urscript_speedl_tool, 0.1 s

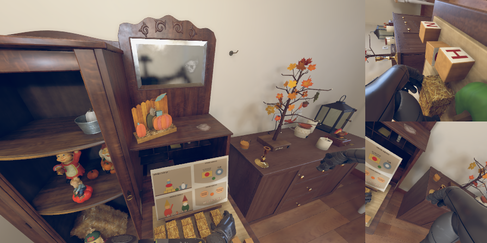R 416 281 203, 0 100 0, -7 0 100, 96, tips 15 -12 123, 21 106 124, 4 106 125, -13 107 122, -28 104 102. L 181 720 316, -17 71 69, -97 0 -23, 59, tips 15 -10 124, 21 -84 125, 4 -83 125, -13 -84 122, -27 -86 109. Base. Camera 768, 0 45 90, 100 0 0

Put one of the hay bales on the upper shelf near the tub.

speedl(in_tool([0.000, 0.000, 0.000, 0.00, 0.00, 0.00]), a=5) # right
rq_move(0) # right
set_thumb([0.000, 0.000, 0.000]) # right
set_index([0.000, 0.000, 0.000]) # right
set_middle([0.000, 0.000, 0.000]) # right
set_ring([0.000, 0.000, 0.000]) # right
set_little([0.000, 0.000, 0.000]) # right
speedl(in_tool([0.004, 0.002, 0.004, 0.00, 0.00, 0.00]), a=5) # left
rq_move(98) # left
set_thumb([0.000, 0.000, 0.000]) # left
set_index([0.000, 0.000, 0.000]) # left
set_middle([0.000, 0.000, 0.000]) # left
set_ring([0.000, 0.000, 0.000]) # left
set_little([0.000, 0.000, 0.000]) # left
set_base([0.000, 0.000, 0.00])
